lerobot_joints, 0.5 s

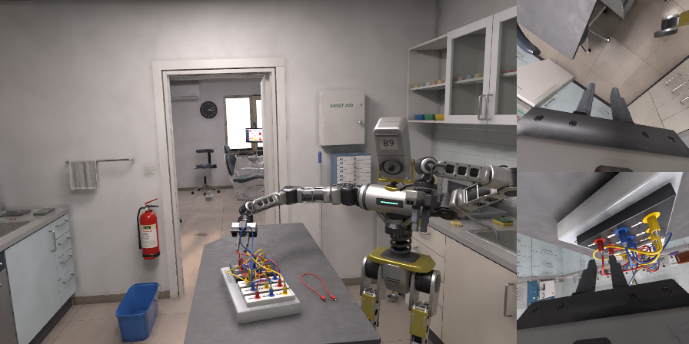R joints 81 72 -83 69 -56 47 -49, 586 -448 124, 67 40 -63, -51 86 1, 24. L joints 137 51 -108 108 112 -92 -61, 418 221 289, 24 0 -97, -88 42 -22, 29. Torso joints 472. Base. Camera 1657 598 679, -75 -65 -15, -65 76 -4
{"right_j1.pos": 80.7, "right_j2.pos": 71.8, "right_j3.pos": -83.0, "right_j4.pos": 69.3, "right_j5.pos": -56.0, "right_j6.pos": 47.4, "right_j7.pos": -48.6, "right_grip.pos": 21, "left_j1.pos": 137.0, "left_j2.pos": 51.2, "left_j3.pos": -107.7, "left_j4.pos": 107.7, "left_j5.pos": 111.8, "left_j6.pos": -92.0, "left_j7.pos": -61.1, "left_grip.pos": 26, "t1.pos": 472.3, "forward.pos": 0.0, "left.pos": 0.0, "turn_left.pos": 0.0}

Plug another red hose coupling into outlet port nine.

{"right_j1.pos": 92.3, "right_j2.pos": 74.1, "right_j3.pos": -79.4, "right_j4.pos": 84.1, "right_j5.pos": -67.6, "right_j6.pos": 56.7, "right_j7.pos": -29.1, "right_grip.pos": 24, "left_j1.pos": 137.0, "left_j2.pos": 51.2, "left_j3.pos": -107.7, "left_j4.pos": 107.7, "left_j5.pos": 111.8, "left_j6.pos": -92.0, "left_j7.pos": -61.1, "left_grip.pos": 26, "t1.pos": 472.3, "forward.pos": 0.0, "left.pos": 0.0, "turn_left.pos": 0.0}
